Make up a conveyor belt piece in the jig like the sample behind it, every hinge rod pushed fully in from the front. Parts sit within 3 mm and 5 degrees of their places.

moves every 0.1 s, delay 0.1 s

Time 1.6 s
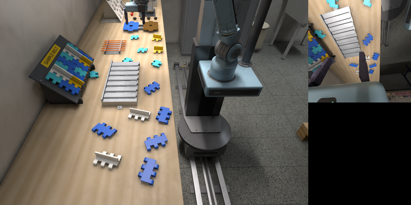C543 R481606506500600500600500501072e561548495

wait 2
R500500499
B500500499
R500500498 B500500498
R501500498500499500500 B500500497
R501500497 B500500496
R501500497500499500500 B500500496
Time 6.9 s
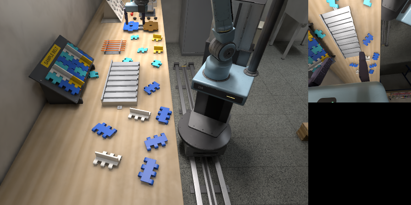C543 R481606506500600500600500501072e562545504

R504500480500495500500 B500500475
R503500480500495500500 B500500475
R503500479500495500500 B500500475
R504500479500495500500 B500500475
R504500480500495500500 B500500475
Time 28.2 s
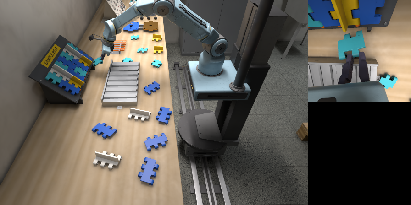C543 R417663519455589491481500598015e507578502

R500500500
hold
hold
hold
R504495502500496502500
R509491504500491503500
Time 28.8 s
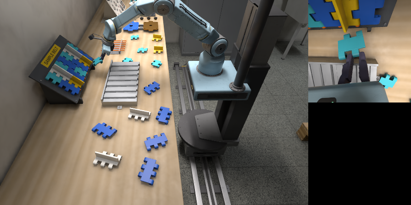C543 R417662519455589490478500598015e508577503

R512494508498483505500
R512500509496476508500
R511502510495473509500
R510503507495471509500
R510505506494471508500
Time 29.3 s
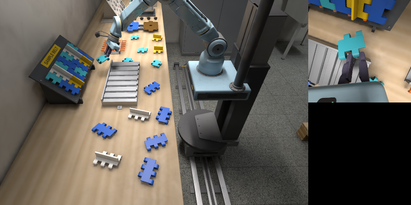C543 R423662523453581464439500580015e511571526

R510506507493471507500
R510506507492471506500
R510507507491471505500
R511507508491471504500
R512508508491472503500
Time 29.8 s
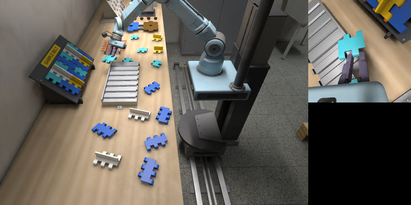C543 R429665527473569432407500537015e506580547

R512509509491473502500
R511510509492477501500
R509511507495484500500
R505511504497492500500
R502507501
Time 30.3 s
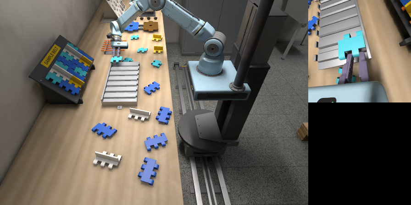C543 R434670531499559419400501502015e501593558

hold
hold
hold
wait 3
R500501499
R499503499501500499500
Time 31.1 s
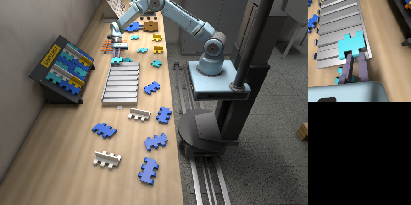C543 R434671531499559419400501502015e501594558

R498504499
R499505500
R500505500
R500505500
R500504500
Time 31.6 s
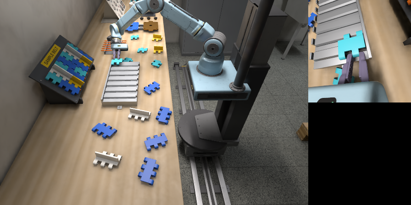C543 R434673530499559420400502502015e499595557

R500504500
R500504500
R500505500
R500505500
R500505500
